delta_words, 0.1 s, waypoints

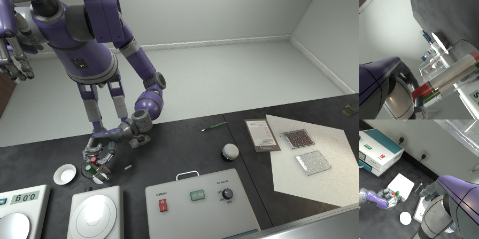R -355 270 357, 0 100 0, 22 0 -98, 96, tips 15 -12 123, 21 106 124, 4 106 125, -13 107 122. L -254 528 177, -18 -6 -98, 98 0 -18, 3, tips 18 -33 106, 19 -59 108, 7 -44 68, -10 -41 60. Camera 654, 4 82 57, 100 -5 0

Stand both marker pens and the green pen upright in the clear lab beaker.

R right 0 L right 0 close 2t500499500i500501500m500500499r500500499
